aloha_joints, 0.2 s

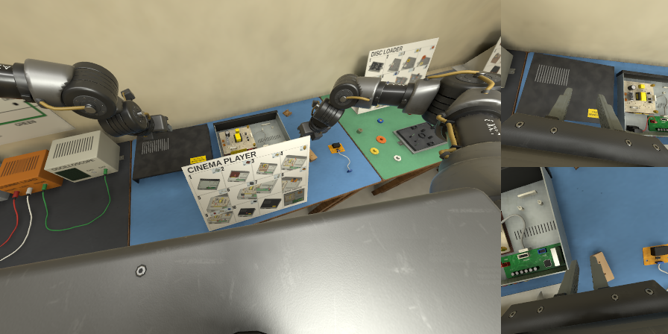R joints 78 48 -99 101 -63 -23 -46, 543 -330 102, 27 2 -96, 9 -100 0, 22. L joints 107 33 -124 120 -57 -34 -9, 571 239 235, 57 0 -82, 0 -100 0, 46. Torso joints 874. Base. Camera 114 -11 701, 47 -8 -88, -17 -99 0
[1.874, 0.579, -2.164, 2.095, -0.993, -0.586, -0.154, 0.42, 1.360, 0.838, -1.726, 1.767, -1.094, -0.394, -0.804, 0.20, 0.874, 0.000, 0.000, 0.000]

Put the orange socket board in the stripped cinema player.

[1.873, 0.580, -2.165, 2.094, -0.992, -0.587, -0.154, 0.42, 1.329, 1.001, -1.727, 1.837, -0.962, -0.452, -0.925, 0.20, 0.874, 0.000, 0.000, 0.000]
